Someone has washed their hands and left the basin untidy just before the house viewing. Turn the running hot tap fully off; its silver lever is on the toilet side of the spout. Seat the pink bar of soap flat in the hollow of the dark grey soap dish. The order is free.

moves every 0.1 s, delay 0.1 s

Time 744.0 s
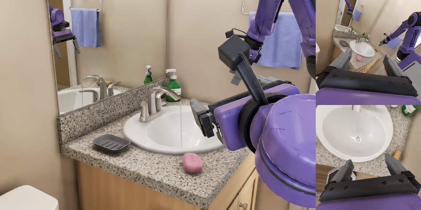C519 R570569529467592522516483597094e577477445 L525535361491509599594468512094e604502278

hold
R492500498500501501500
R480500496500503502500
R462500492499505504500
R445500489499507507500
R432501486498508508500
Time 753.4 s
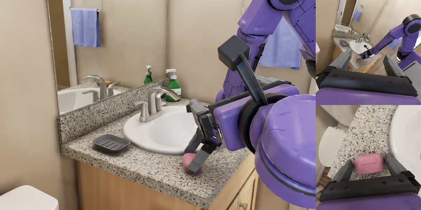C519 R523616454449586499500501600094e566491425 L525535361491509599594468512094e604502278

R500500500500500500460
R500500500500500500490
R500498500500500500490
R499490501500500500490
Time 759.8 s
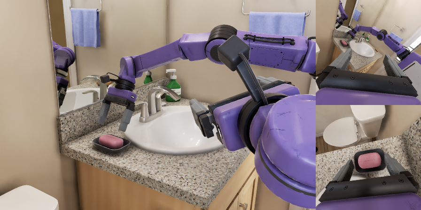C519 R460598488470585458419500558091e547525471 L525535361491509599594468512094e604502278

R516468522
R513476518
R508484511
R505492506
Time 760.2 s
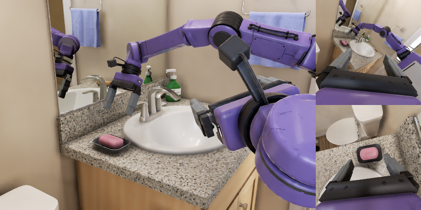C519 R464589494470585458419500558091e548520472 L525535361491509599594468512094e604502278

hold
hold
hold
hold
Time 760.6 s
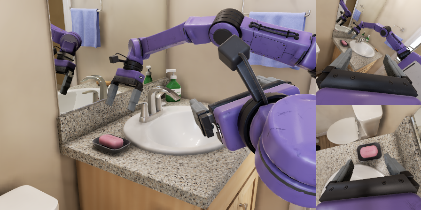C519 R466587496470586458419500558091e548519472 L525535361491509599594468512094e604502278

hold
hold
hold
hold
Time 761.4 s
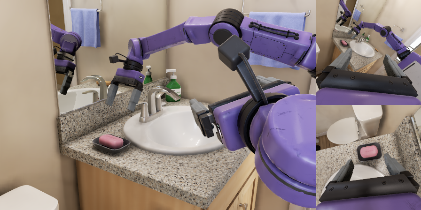C519 R466587496470586458419500558091e548519472 L525535361491509599594468512094e604502278

hold
hold
hold
hold
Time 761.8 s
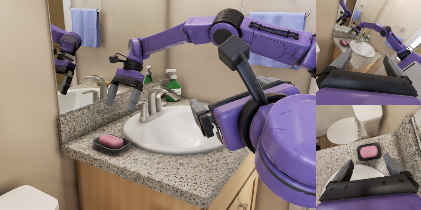C519 R466587496470586458419500558091e548519472 L525535361491509599594468512094e604502278

done
